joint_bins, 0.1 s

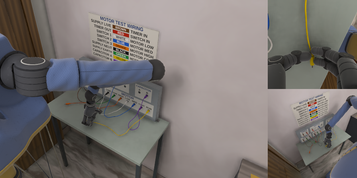R joints 78 41 -122 123 -53 -27 -18, 481 -164 22, 0 11 -99, -100 -1 0, 1, tips 0 -14 158, 15 5 160, -15 14 160. Torso joints 905. Camera -417 -861 1178, 73 30 -61, 40 -91 3

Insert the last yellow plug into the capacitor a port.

130 129 129 130 126 129 130 0 128 128 128 128 128 128 128 128 128 128
